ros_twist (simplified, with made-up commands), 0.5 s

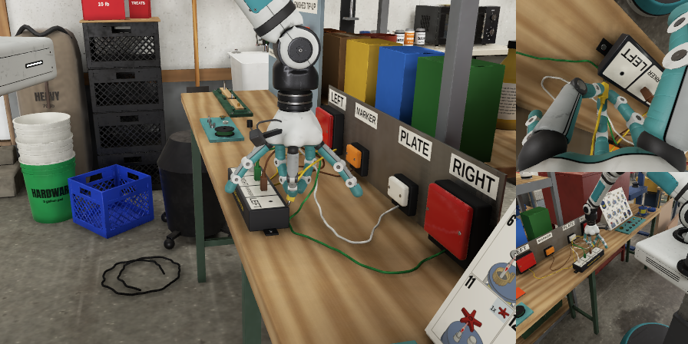R 628 149 69, 0 0 -100, -4 100 0, 13, tips 0 -8 144, 109 -35 131, 6 15 148, -12 17 146, -112 -36 129. Base. Camera 690 -724 413, -13 93 -34, 99 14 0

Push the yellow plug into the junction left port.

twist: {linear: {x: -0.034, y: 0.003, z: 0.025}, angular: {x: 0.00, y: 0.00, z: 0.00}}
gripper: {position: 0.000}
thumb: {thumb_x: 0.000, thumb_y: 0.000, thumb_z: 0.000}
index: {index_x: 0.000, index_y: 0.000, index_z: 0.000}
middle: {middle_x: 0.002, middle_y: 0.005, middle_z: 0.004}
ring: {ring_x: 0.000, ring_y: 0.000, ring_z: 0.000}
little: {little_x: 0.000, little_y: 0.000, little_z: 0.000}
cmd_vel: {linear: {x: 0.000, y: 0.000}, angular: {z: 0.000}}
